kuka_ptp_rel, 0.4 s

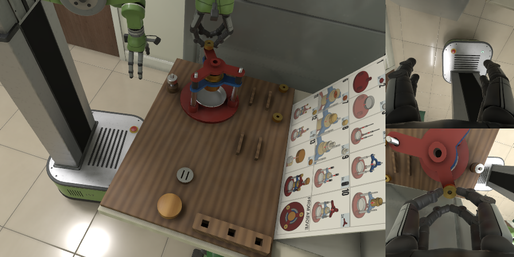R joints -18 -12 72 54 118 150 -48, 483 -69 1030, -1 0 -100, -100 -7 1, 21, tips 18 -18 146, 18 19 146, -18 5 141, -18 -5 141. L joints -16 -31 3 94 158 78 -96, 208 161 696, 0 0 -100, 0 -100 0, 126, tips 18 74 147, 18 -74 147, -18 -74 147, -18 74 147. Torso joints 827. Base. Camera 483 -732 1526, -2 58 -81, 99 11 6

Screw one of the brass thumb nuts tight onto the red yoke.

R: PTP_REL {A1 1.29, A2 3.40, A3 -2.79, A4 -0.58, A5 -0.12, A6 -0.11, A7 49.06}
R: GRIP(6.3)
L: PTP_REL {A1 0.02, A2 -0.26, A3 0.46, A4 -0.16, A5 -0.02, A6 0.07, A7 -0.04}
